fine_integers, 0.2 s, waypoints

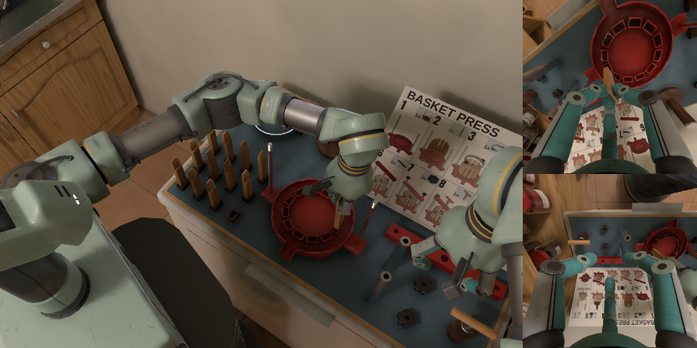R 488 -287 363, 0 0 -100, 23 97 0, 44, tips 0 -30 146, 26 15 146, -26 15 147. L 519 -60 198, 0 0 -100, -28 96 0, 4, tips 0 13 148, 7 -5 147, -7 -5 147. Base. Camera 141 -289 990, 31 42 -85, 78 -63 -3
48770,-28658,36273,3705,31189,7,4410,0,-3031,14624,2576,1463,14630,-2612,1518,14683,51876,-6003,19846,-4456,31088,-8,450,0,1329,14813,729,-477,14724,-745,-459,14737,0,0,0

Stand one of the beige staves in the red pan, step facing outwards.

48764,-28643,36272,3704,31190,-4,4409,0,-2952,14566,2547,1536,14604,-2632,1481,14605,51890,-6308,19340,-4390,31092,313,0,0,219,14313,268,432,14291,-365,441,14326,-2,-12,-3
